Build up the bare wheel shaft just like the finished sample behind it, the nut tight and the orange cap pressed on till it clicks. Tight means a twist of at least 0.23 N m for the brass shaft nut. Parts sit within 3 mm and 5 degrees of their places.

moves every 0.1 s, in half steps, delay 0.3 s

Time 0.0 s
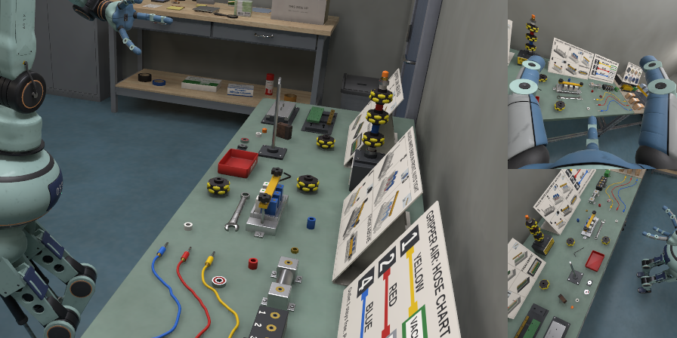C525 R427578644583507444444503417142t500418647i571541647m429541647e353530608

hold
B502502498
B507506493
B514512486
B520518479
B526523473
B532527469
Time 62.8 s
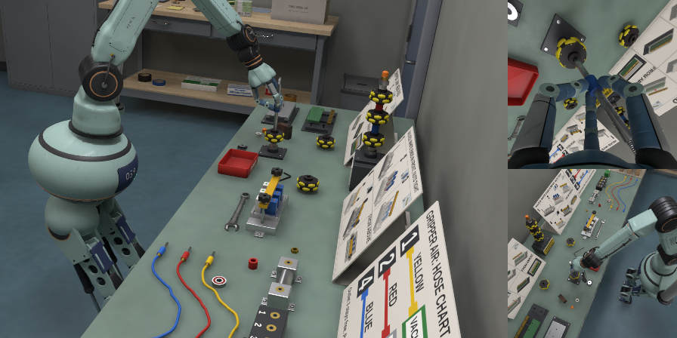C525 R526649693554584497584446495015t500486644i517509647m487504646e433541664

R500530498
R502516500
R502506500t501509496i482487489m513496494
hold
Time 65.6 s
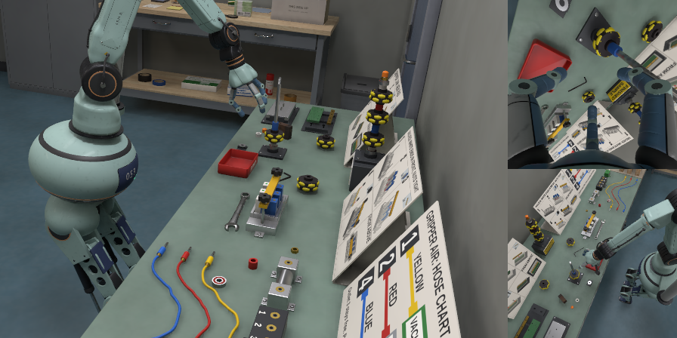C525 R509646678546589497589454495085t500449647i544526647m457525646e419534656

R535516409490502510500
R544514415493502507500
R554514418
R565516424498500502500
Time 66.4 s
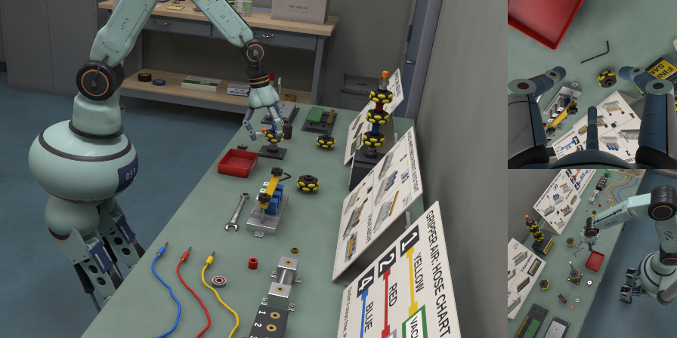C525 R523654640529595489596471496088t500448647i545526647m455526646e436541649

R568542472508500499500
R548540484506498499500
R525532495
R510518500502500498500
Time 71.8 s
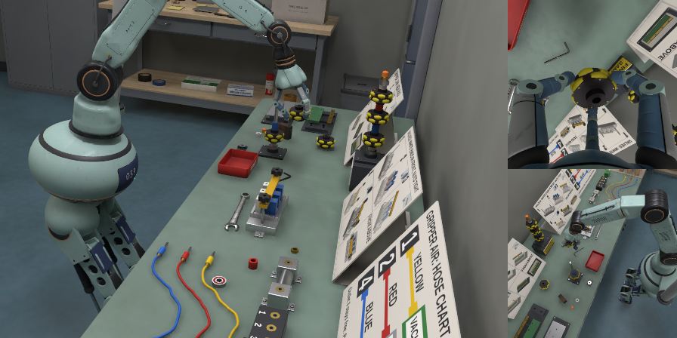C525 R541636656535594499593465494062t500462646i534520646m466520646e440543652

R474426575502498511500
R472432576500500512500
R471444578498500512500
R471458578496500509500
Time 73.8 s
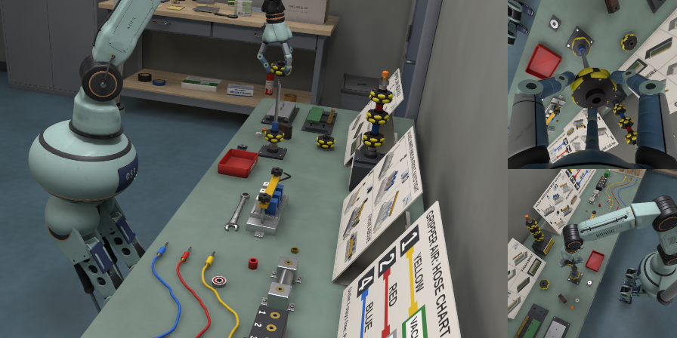C525 R527615693521598500598479494062t500462646i534520646m466520646e434541662

R498526502
R498518502
R500512498
R505510497
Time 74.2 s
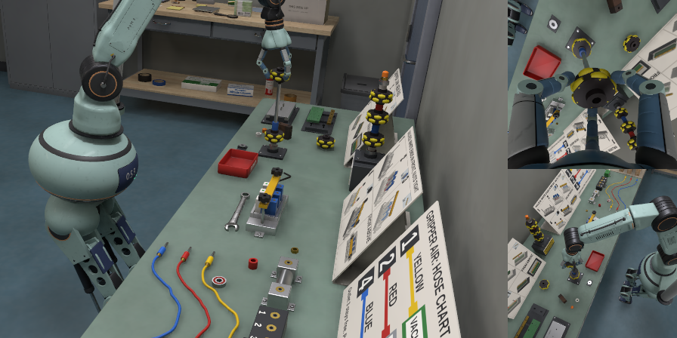C525 R527620694521598500598479494062t500462646i534520646m466520646e434541663

R507510495
R505512497
R500506498
R500504498
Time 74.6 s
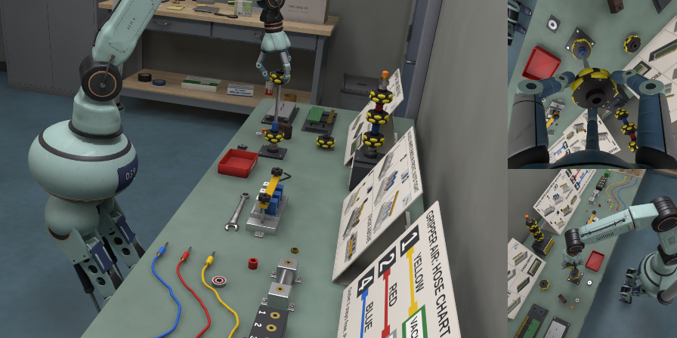C525 R527622693521598500598479494062t500462646i534520646m466520646e435541663

hold
hold
Ri461479480
R500502498t500529489i463480482m536480482
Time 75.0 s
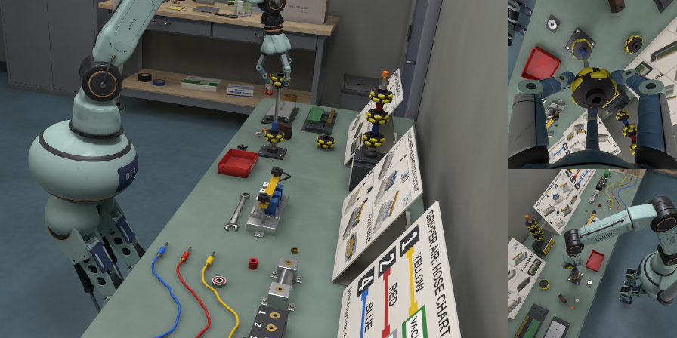C525 R527624693521598500598479494062t500462646i534519646m466520646e435542663

R500512500499500494500t500526492i467482486m532482486
R498526500498500487500t500523493i471484488m529484488
R498544498498500479500t500521494i473485490m526485490
R498558498497500471500t500520494i474487491m525487491
R496570497496500467500t500519495i476487492m524487492
R499584496496500467500t500516497m523486492
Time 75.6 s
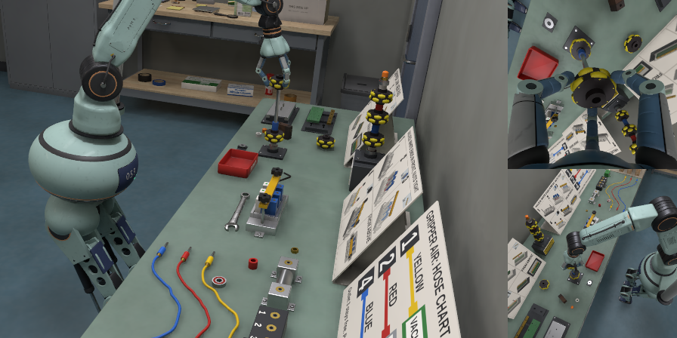C525 R527627693525597499597475494062t500461646i534519646m466519646e434541663

R500584498497500471500t500515497i476484492m521485492
R494574501498500477500i476487492m521489493
R494564501500498488500
R496552501t500511497i477488492m521490493
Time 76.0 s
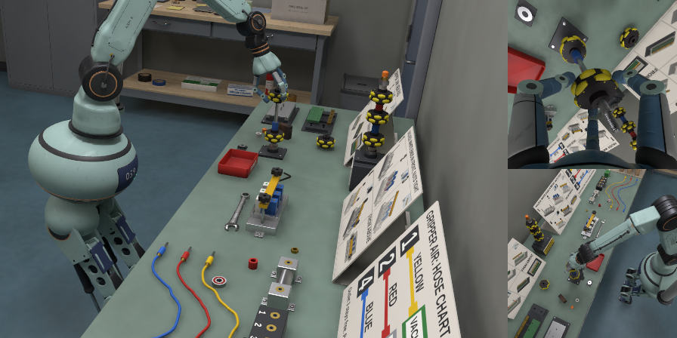C525 R527641693545589497589455495061t500464645i536521647m467519646e431540663

R496538499t500509498
R496528499m521490493
R496516499t500508498m522491493
hold
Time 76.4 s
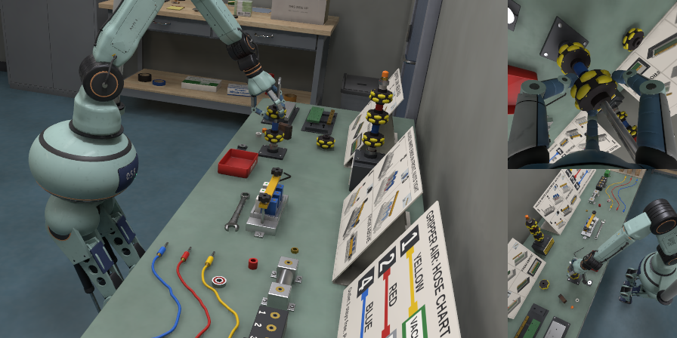C525 R527655693554584497584446495059t500467645i535521647m467519646e436543666

Ri477487493
Rm522489493
Rt500504499i482490495m517492495
R496506499t500501500i494497499m506497499
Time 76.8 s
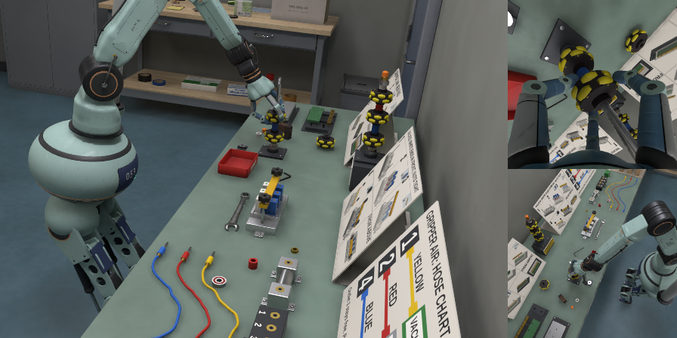C525 R527657693555584497584445495058t500469645i535522646m467521646e438544666

R494502501t500499500i501500500m499500500
R488490500t500496500i502501500m498501500
R480472500t500494500i504501500m497501500
R467450502t500483501i511505500m489505500
R457436502t500484502i511504500m488504500
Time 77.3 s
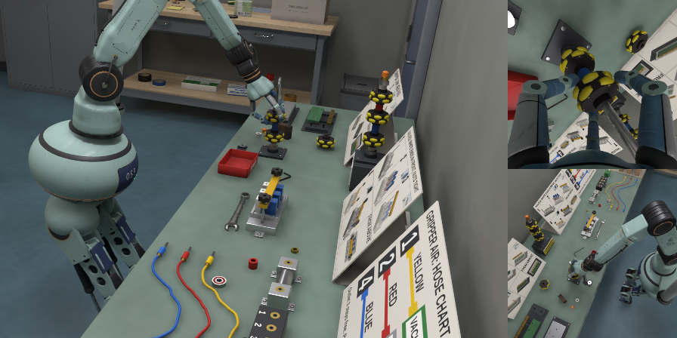C525 R526657694554584497584446495063t500468645i537524647m465523646e438544666

R455432502t500488501i507502500m492502500
R461438503i499498500m499500500
R469452502t500498500i496497500m502499500
R478466500
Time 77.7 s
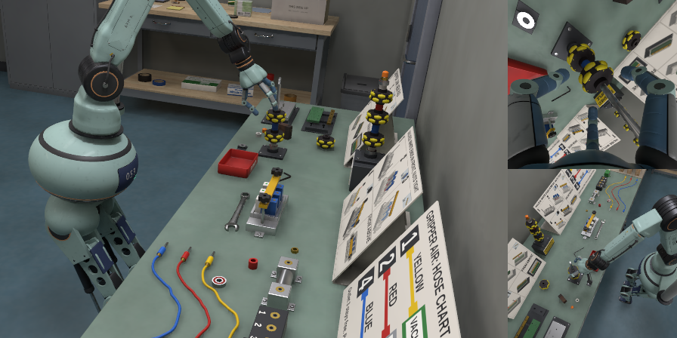C525 R518646694555584497584445496090t500451646i549529647m453527647e429538663

R490482500
hold
hold
hold
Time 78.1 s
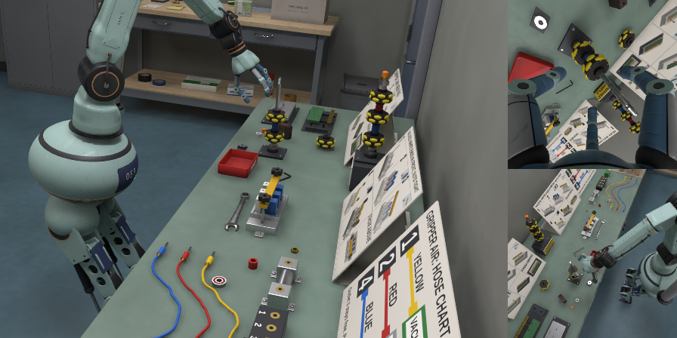C525 R512636694554584497584445496089t500448647i546526647m454527647e418534659

R495502481502502502500t500506500i495498500m505497500
R493504460503506505500t500512500i490494500m510494500
R489506437504508511500t500512500i490494500m510494500
R489506419503510515500t500512500i490494500m510494500
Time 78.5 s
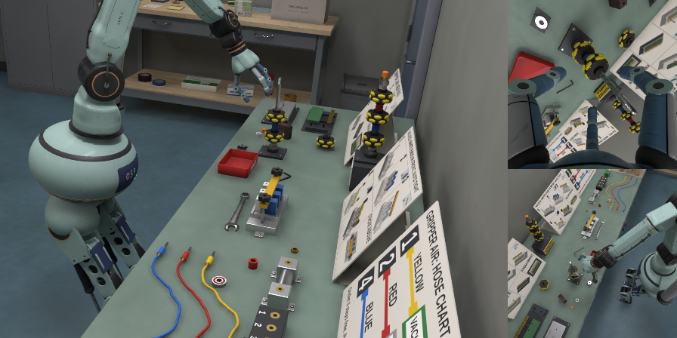C525 R512636694554584497584446495088t500449647i545526647m454526647e418534659

R487506406501512518500t500512500i489494500m511494500
R486508402498512522500t500510500i489494500m511494500
R486508400498514524500t500505500i495497500m505497500
R484508397496514522500t500503500i495497500m505497500
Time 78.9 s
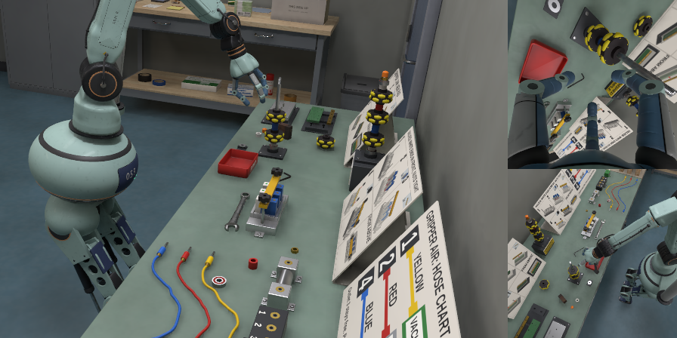C525 R509638678546589496588454488060t500464647i534519647m466519647e415533655

R484508399494514513500t500504499i494497498m505497498
R484508397493514507500t500501500i498499500m502499500
R484506397493514505500
R484506397493514503500
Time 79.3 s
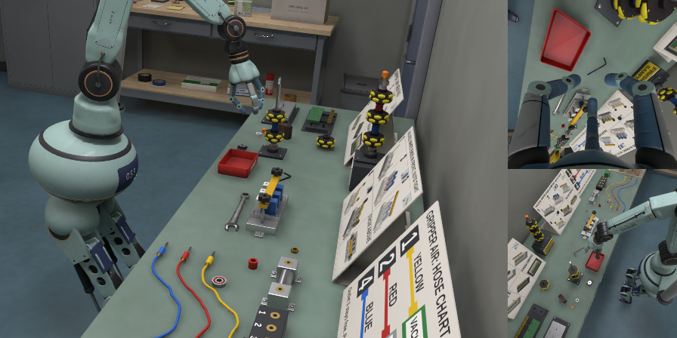C525 R506640656531595491592468480041t500472647i525514647m475515647e414532652

R485506395493514503500
R485506395495514503500
R484506397495514503500
R484506397494514501500
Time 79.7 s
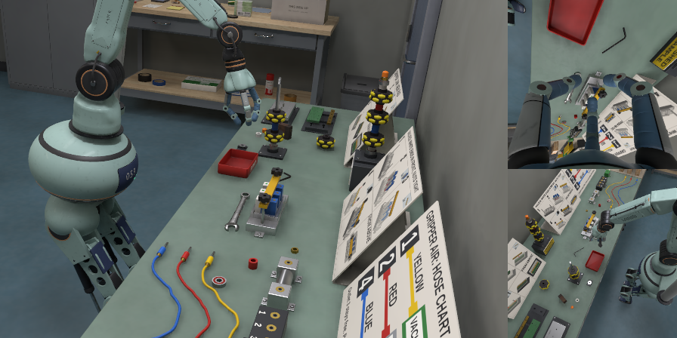C525 R502641633527595485591470472039t500473647i524514647m476514647e414532649

R484506397494514501500
R484506397493514503500
R483504395493514503500
R485504395495514503500
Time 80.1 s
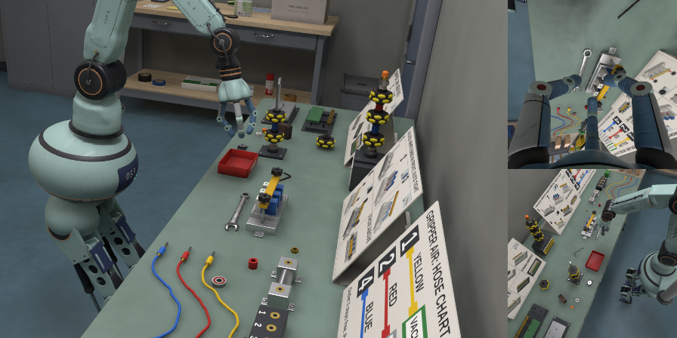C525 R498643611524595480588470463039t500473647i524514647m476514647e415533646

R485504395495514503500
R485506395496514501500
R485504395494512501500
R485504395494514501500
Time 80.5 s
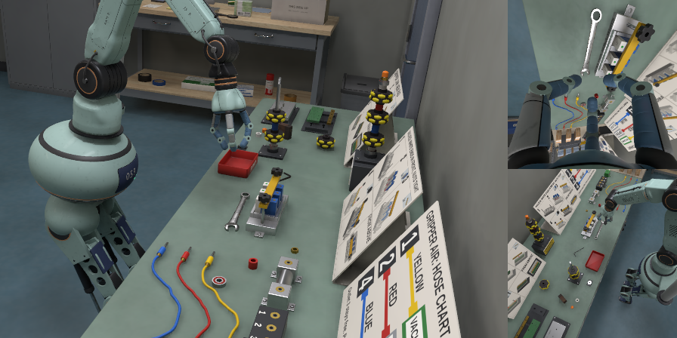C525 R494644588519595476584471455039t500473647i524514647m476514647e420535640

R484504397496514499500
R484504397498512498500
R482504397499512494500
R484504397499510492500
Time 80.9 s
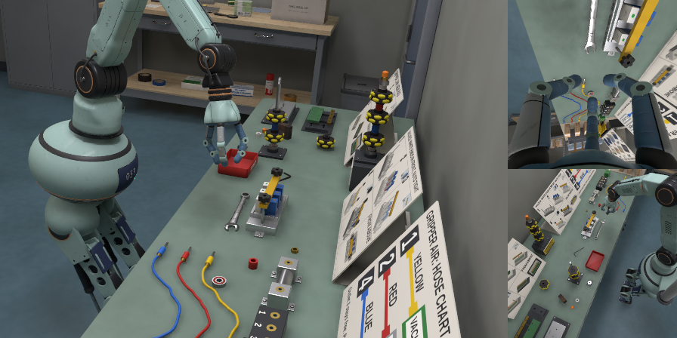C525 R491645565516594472580470447039t500473647i524514647m476514647e425538632

R484504401502510490500
R484504410504510491500
R489502429501508492500
R493502452501504496500
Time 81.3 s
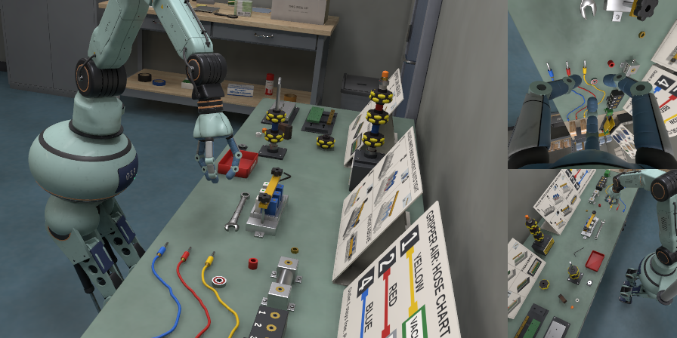C525 R487645542518594471574468441039t500473647i524514647m476514647e428543620

R496502477500502498500
hold
hold
hold
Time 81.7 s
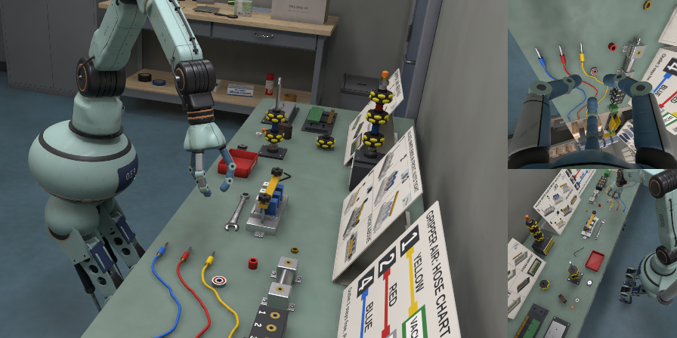C525 R485646528521594473569466436039t500473647i524514647m476514647e428548610

B504499500
B516499500
B532498500
B544497500
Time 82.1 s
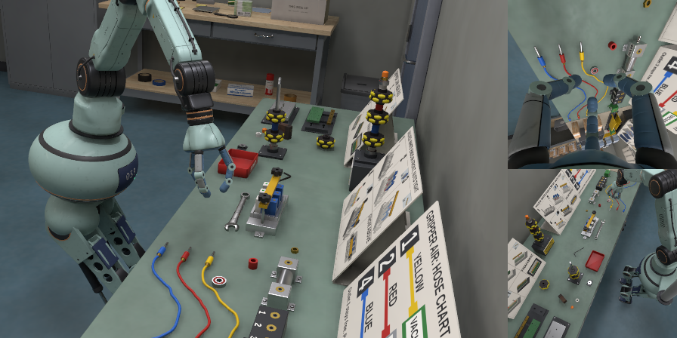C525 R485646528521594472569465436039t500473647i524514647m476514647e428549610

B549497500
B545498500
B534498500
B517499500
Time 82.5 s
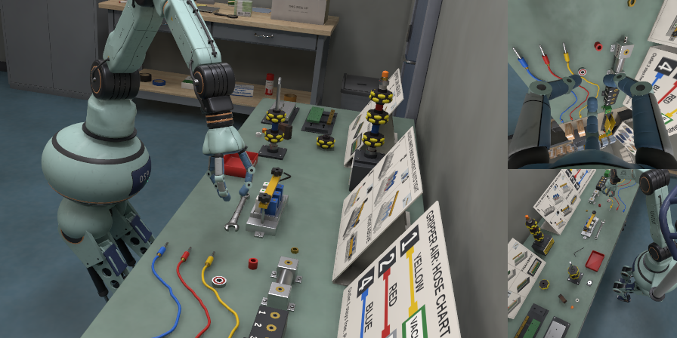C525 R499646524521594472569465436039t500473647i524514647m476514647e440549607

hold
hold
hold
hold
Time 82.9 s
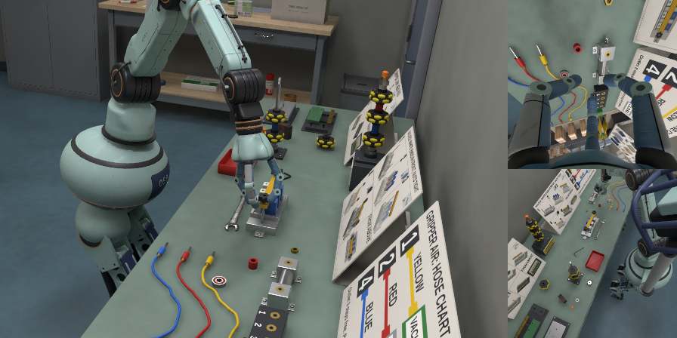C525 R512647520521594472569466436039t500473647i524514647m476514647e455549603

hold
R500500500
hold
hold
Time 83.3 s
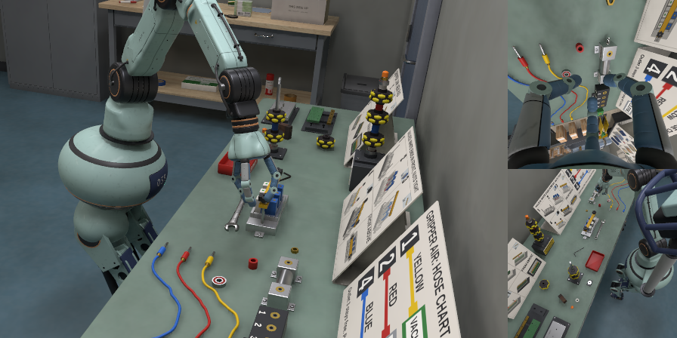C525 R511646521521594472569465436039t500473647i524514647m476514647e454549603

hold
R500516500502500500500
R500534502506500503500
R500556500511500506500
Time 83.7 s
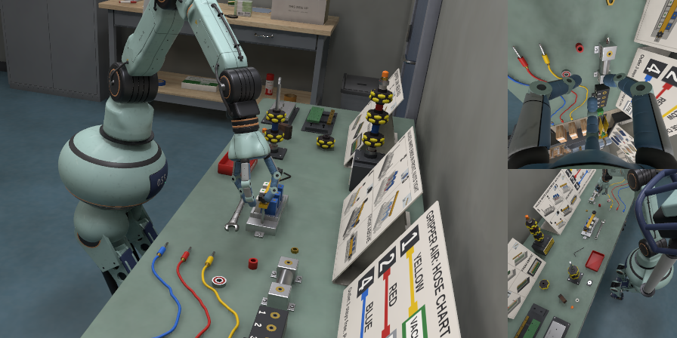C525 R510646521521594472569465436039t500473647i524514647m476514647e454549603

R500570500517500509500
R500578500518498511500
R500574498517498509500
R500558498511500506500
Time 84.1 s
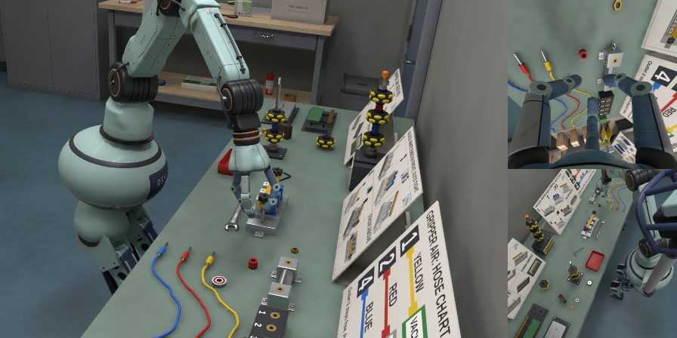C525 R510655521518596478570472434039t500473647i524514647m476514647e456552599

R502538498506500503500
R502518500504500503500
R500506500
hold
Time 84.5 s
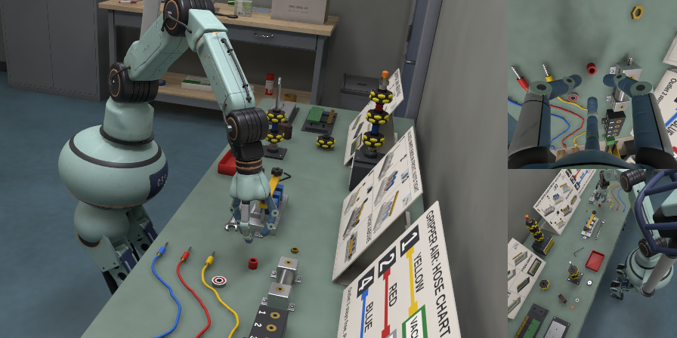C525 R510670521512599489572483432039t500473647i524514647m476514647e462562591

hold
R503520494
R506542491498500500500
R506558489
R508562491
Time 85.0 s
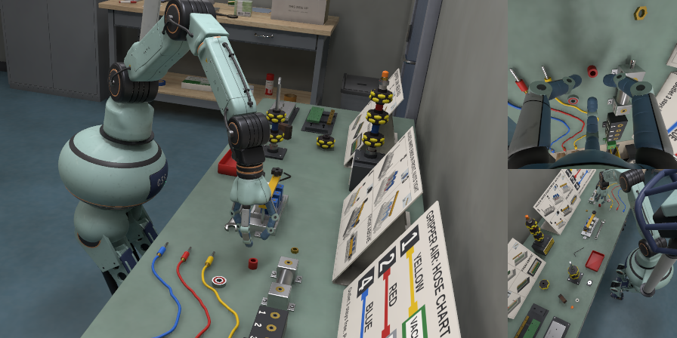C525 R510671521511599490572485432039t500473647i524514647m476514647e463564589

R505552493
R503534496
R502516498
hold
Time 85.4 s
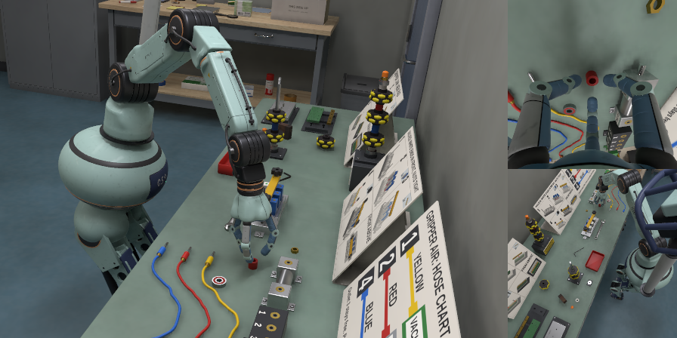C525 R512682519511599489572484432039t500473647i524514647m476514647e465571585

hold
Rt500505500i495497500m505497500
R500498500
Rt500505500i495497500m505497500
R500498500t500505500i495497500m505497500
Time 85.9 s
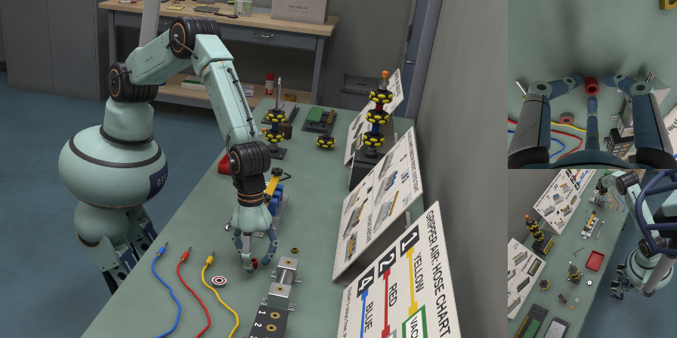C525 R512687518511599489572484432039t500473646i524514647m476514647e467574584

Rt500505500i495497500m505497500
Rt500505500i495497500m505497500
Rt500505500i494497499m505497499
R500498500t500499500i498499499m503498500
